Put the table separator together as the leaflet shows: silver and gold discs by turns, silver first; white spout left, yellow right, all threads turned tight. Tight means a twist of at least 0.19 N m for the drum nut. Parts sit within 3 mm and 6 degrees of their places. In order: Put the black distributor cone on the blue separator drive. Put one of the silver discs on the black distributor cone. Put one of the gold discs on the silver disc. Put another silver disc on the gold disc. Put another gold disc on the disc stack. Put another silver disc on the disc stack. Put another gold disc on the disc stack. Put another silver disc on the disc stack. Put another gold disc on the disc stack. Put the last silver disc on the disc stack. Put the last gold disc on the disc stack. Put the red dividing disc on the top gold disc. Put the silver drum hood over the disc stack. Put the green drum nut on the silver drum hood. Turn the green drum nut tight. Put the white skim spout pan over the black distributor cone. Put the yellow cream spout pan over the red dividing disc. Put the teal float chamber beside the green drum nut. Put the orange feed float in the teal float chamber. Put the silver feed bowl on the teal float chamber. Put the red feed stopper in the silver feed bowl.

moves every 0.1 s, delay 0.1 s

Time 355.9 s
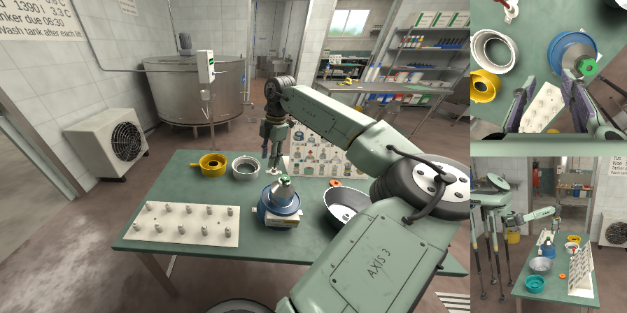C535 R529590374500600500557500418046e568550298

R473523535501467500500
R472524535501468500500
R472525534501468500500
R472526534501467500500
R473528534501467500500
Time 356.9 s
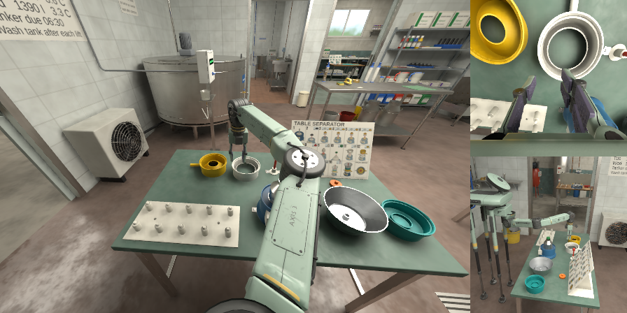C535 R500616409500600499598500518046e536567328

R493508510502490500500
R498504504
hold
hold
R500509501500501500482
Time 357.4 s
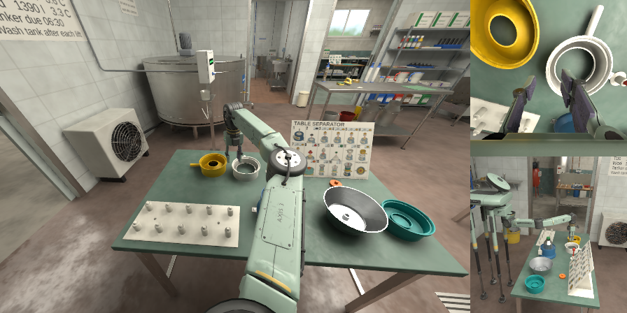C535 R497619412500600500595500530046e533568330

R500518501
R500525501
R500525501
R500525500
R500522500
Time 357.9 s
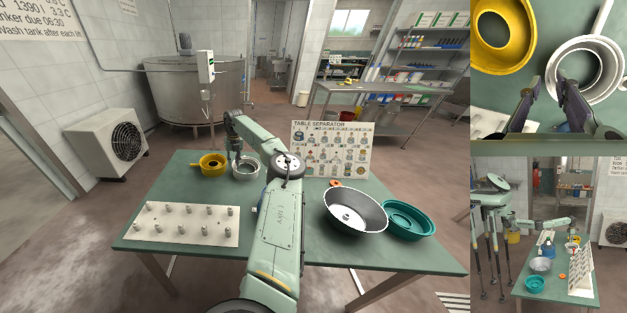C535 R497629413500600500596500529028e534574330

R500513500
R499504500
hold
hold
R500500500500500500472
hold
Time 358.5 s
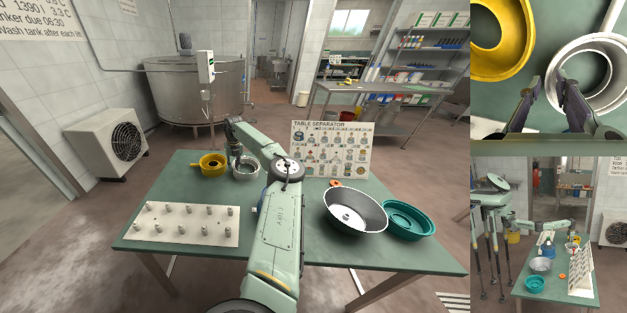C535 R497634413500600500596500529028e534576330

hold
hold
hold
hold
hold
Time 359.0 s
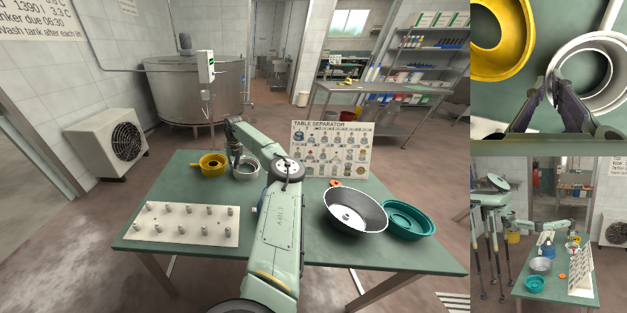C535 R497634413500600500596500529012e534576330

hold
R500498500
R500486500
R501471499500499500500
R502456496500498500500
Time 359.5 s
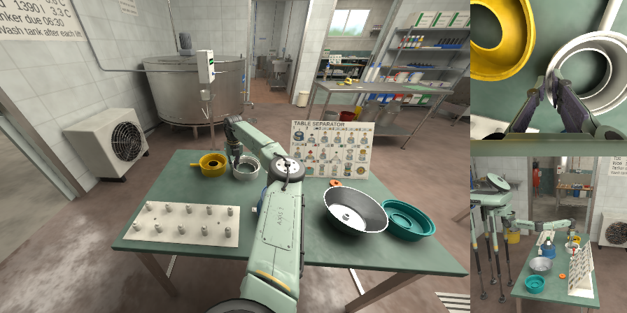C536 R497630413500600500596500529011e534573330

R503449493500497500500
R505446488500494500500
R508445482500491500500
R512447474500487499500
R516450467499484499500e525479481
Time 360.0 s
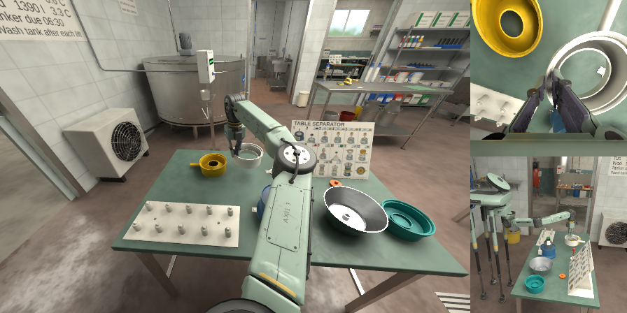C536 R500604406500600501592500540011e540559325

R521456459499480500500e533483476
R526461452499476500500
R531469446499472500500
R535474443499469500500e544486455
R539482441499468500500e543487449
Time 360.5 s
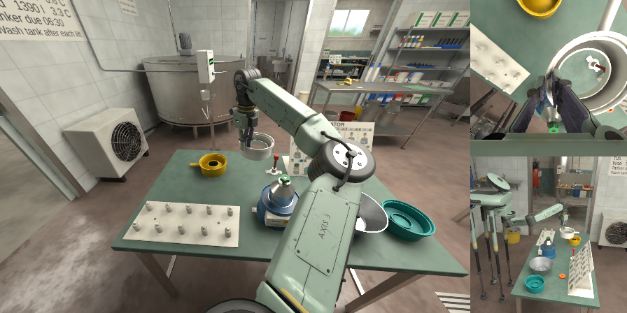C535 R513583383500600501567499574011e561551307

R541487440499467500500e541493446
R543493441498466500500e538495442
R545497442498465500500e534499440
R544500447499466500500e528501440
R543503451499468500500e522502441
